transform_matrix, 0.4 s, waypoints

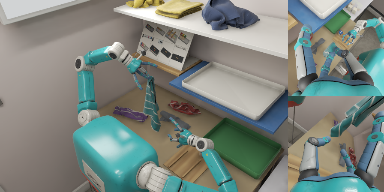R 353 -92 202, 0 97 -26, 100 0 0, 40, tips 0 -27 123, 96 0 108, 0 27 124, -96 0 109. L 358 80 495, 42 -58 -69, -16 -80 58, 0, tips 0 1 124, 76 0 122, 0 -9 125, -75 0 122. Base. Camera -340 -722 1153, 51 62 -59, 73 -68 -8
right matrix: 0.000 1.000 -0.004 0.353 0.256 0.003 0.967 -0.092 0.967 -0.001 -0.256 0.202; gripper: 0.040; thumb: 0.000 -0.027 0.123; index: 0.096 0.000 0.108; middle: 0.000 0.027 0.124; ring: -0.096 0.000 0.109
left matrix: 0.892 -0.160 0.424 0.358 0.133 -0.802 -0.582 0.080 0.433 0.576 -0.694 0.495; gripper: 0.000; thumb: 0.000 0.001 0.124; index: 0.076 0.000 0.122; middle: 0.000 -0.009 0.125; ring: -0.075 0.000 0.122
base: 0.000 0.000 0.000

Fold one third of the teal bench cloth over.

right matrix: 0.000 1.000 -0.004 0.353 0.256 0.004 0.967 -0.092 0.967 -0.001 -0.256 0.202
left matrix: 0.892 -0.159 0.423 0.358 0.133 -0.802 -0.582 0.080 0.432 0.575 -0.694 0.495; thumb: 0.000 -0.019 0.110; index: 0.075 0.000 0.122; middle: 0.000 0.021 0.104
